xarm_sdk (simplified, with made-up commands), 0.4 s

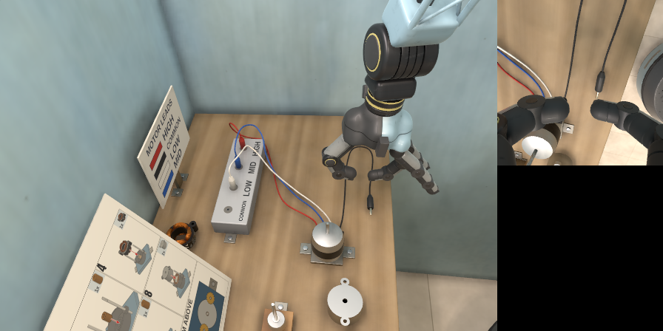R 673 59 84, 10 9 -99, -89 -44 -13, 21, tips 0 -23 158, 30 122 159, 0 21 160, -30 125 157. Camera 522 577 725, 43 -52 -74, -85 -50 -13
arm.set_servo_cartesian([673.3, 58.7, 83.8, -172.3, 2.0, -63.1])
arm.set_gripper_position(118)
arm.move_thumb(0.0, -23.4, 157.8)
arm.move_index(30.3, 122.3, 159.2)
arm.move_middle(0.0, 21.0, 160.1)
arm.move_ring(-30.3, 124.7, 156.6)

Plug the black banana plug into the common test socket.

arm.set_servo_cartesian([652.7, 43.5, 48.0, -180.6, 6.9, -67.1])
arm.set_gripper_position(120)
arm.move_thumb(0.0, -23.9, 157.6)
arm.move_index(30.3, 124.8, 156.7)
arm.move_middle(0.0, 21.4, 159.8)
arm.move_ring(-30.3, 124.9, 156.4)
